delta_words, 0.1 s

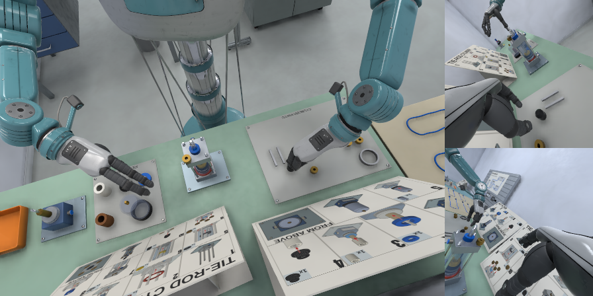R -236 465 169, 46 88 -11, 71 -44 -55, 96, tips 15 -12 123, 21 106 124, 4 106 125. L 144 587 237, 0 100 0, 88 0 47, 20, tips 15 -22 124, 15 -71 126, 6 -43 74. Base. Camera 669, -9 90 43, 99 10 0

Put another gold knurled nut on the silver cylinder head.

R right 0t500500500i500500500m500500500 L right 37 down 15 away 2 ccw 3 close 1t501500500i500500500m500500500 B500500500
